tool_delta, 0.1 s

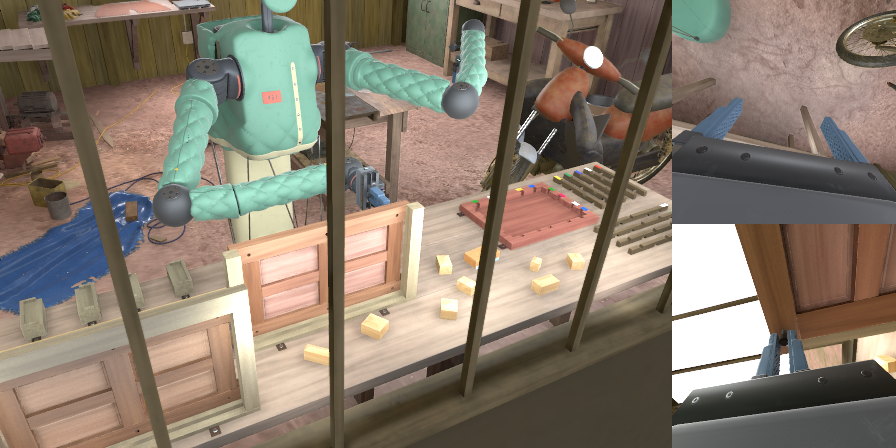R 124 765 1302, 43 0 -90, 0 100 0, 12. L 518 756 2231, 0 100 0, 86 0 51, 110. Base. Camera 1038, 0 54 84, 100 0 0

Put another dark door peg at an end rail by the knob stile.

R499500502500500500488 L500500500 B500500500
